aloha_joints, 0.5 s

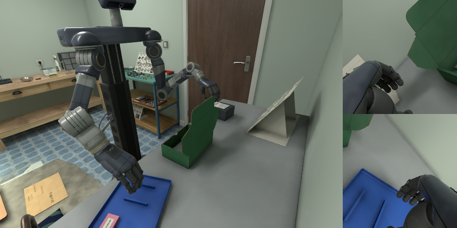R joints 63 42 -44 79 51 -79 -34, 527 -399 894, 0 1 -100, 94 34 0, 56, tips 15 12 124, 21 83 126, 4 82 125, -13 83 122, -28 85 110. L joints 47 13 -34 116 34 -74 -25, 499 207 958, 32 -12 -94, -87 34 -35, 47, tips 15 -16 124, 21 -78 125, 4 -78 126, -12 -78 121, -27 -80 109. Torso joints 598. Base. Camera 883 -583 1305, -58 68 -44, 77 63 -5
[0.812, 0.223, -0.585, 2.017, 0.596, -1.291, -0.433, 0.49, 0.015, -0.016, 0.124, 0.021, -0.078, 0.125, 0.004, -0.078, 0.126, -0.012, -0.078, 0.121, -0.027, -0.080, 0.109, 1.095, 0.732, -0.771, 1.387, 0.890, -1.378, -0.598, 0.58, 0.015, 0.012, 0.124, 0.021, 0.083, 0.126, 0.004, 0.082, 0.125, -0.013, 0.083, 0.122, -0.028, 0.085, 0.110, 0.598, 0.000, 0.000, 0.000]

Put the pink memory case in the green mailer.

[0.812, 0.223, -0.585, 2.017, 0.596, -1.291, -0.433, 0.49, 0.015, -0.016, 0.124, 0.021, -0.078, 0.125, 0.004, -0.078, 0.126, -0.012, -0.079, 0.121, -0.027, -0.080, 0.109, 1.069, 0.909, -0.676, 0.927, 1.069, -1.342, -1.030, 0.58, 0.015, 0.011, 0.124, 0.021, 0.083, 0.126, 0.004, 0.083, 0.125, -0.013, 0.083, 0.122, -0.027, 0.085, 0.109, 0.598, 0.000, 0.000, 0.000]
